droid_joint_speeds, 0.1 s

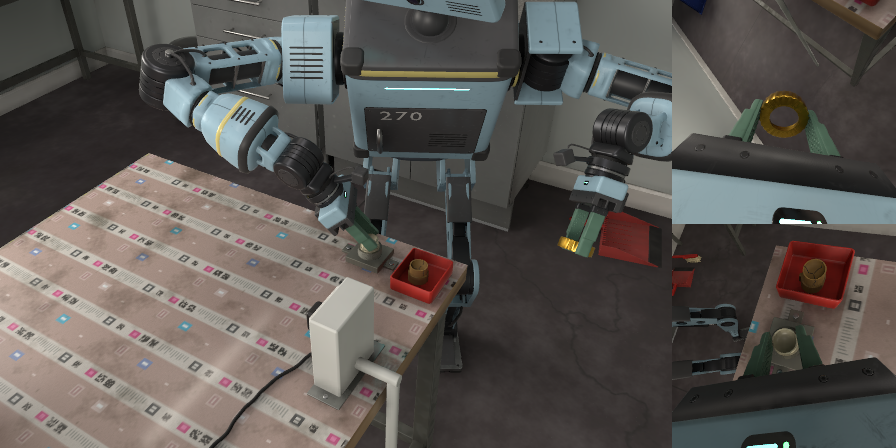R joints -37 130 60 124 -68 36 -34, 437 -101 802, 0 61 -79, 100 1 0, 32. L joints 100 70 -59 130 -109 67 148, 515 256 863, 53 -31 -79, -84 -8 -54, 57. Torso joints 276. Base. Camera 1388 -45 1575, -78 -10 -61, -10 99 -3

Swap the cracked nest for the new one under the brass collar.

[0.00, 0.00, 0.00, 0.00, 0.00, 0.00, 0.00, 0.49, 0.00, 0.00, 0.00, 0.00, 0.00, 0.00, 0.00, 0.59, 0.000, 0.000, 0.000, 0.00]
